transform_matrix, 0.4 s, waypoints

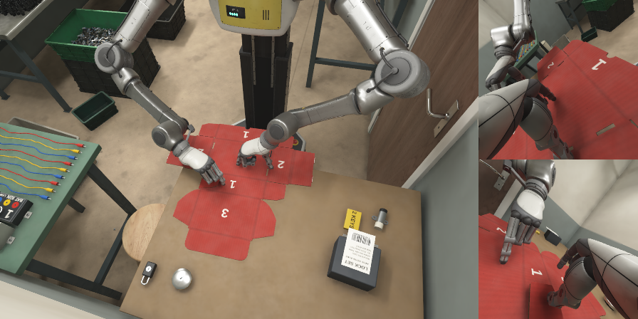R 600 -5 895, 20 45 -87, 35 80 49, 33, tips 13 17 134, 16 86 135, 7 47 80, -11 43 72. L 490 104 870, 12 10 -99, -13 99 8, 74, tips 9 10 133, 16 -113 134, 7 -47 80, -11 -43 72. Base. Camera 1036 279 1808, -49 -21 -84, -28 96 -7
right matrix: -0.916 0.350 0.195 0.600 0.400 0.800 0.446 -0.005 0.000 0.487 -0.873 0.895; gripper: 0.033; thumb: 0.013 0.017 0.134; index: 0.016 0.086 0.135; middle: 0.007 0.047 0.080; ring: -0.011 0.043 0.072
left matrix: -0.985 -0.131 0.116 0.490 -0.120 0.988 0.096 0.104 -0.127 0.081 -0.989 0.870; gripper: 0.074; thumb: 0.009 0.010 0.133; index: 0.016 -0.113 0.134; middle: 0.007 -0.047 0.080; ring: -0.011 -0.043 0.072
base: 0.000 0.000 0.000

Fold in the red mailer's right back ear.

right matrix: -0.900 0.383 0.206 0.580 0.435 0.794 0.425 -0.018 -0.001 0.472 -0.881 0.933; gripper: 0.034; thumb: 0.013 0.016 0.134; index: 0.016 0.085 0.135; ring: -0.010 0.043 0.071
left matrix: -0.986 -0.091 0.139 0.491 -0.091 0.996 0.003 0.107 -0.139 -0.009 -0.990 0.854; gripper: 0.060; index: 0.017 -0.105 0.136
